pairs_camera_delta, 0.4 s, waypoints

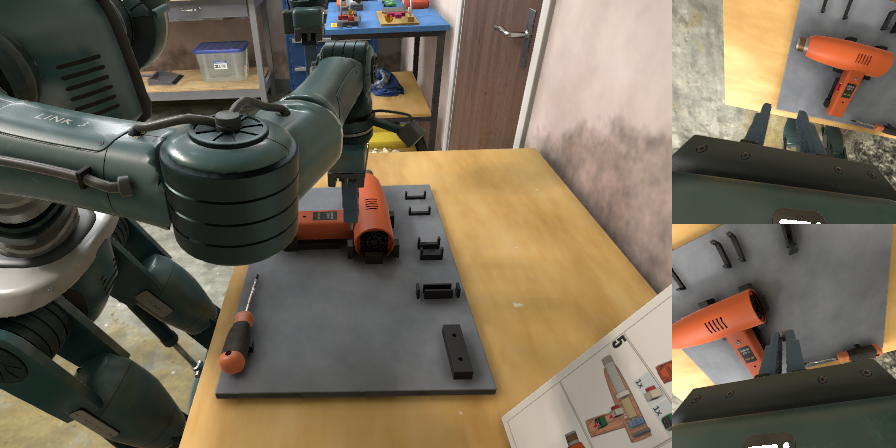R 22 -18 657, 4 82 57, -12 57 -81, 8. L -42 -276 825, 4 82 57, -1 57 -82, 36. Base. Camera 497, -4 -82 -57

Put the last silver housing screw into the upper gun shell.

R: position x=-41 y=-29 z=+41 rotation rx=-1.5 ry=-30.0 rz=-20.3 grip=-3 | base forward=+0 left=+0 turn_left=+0.0
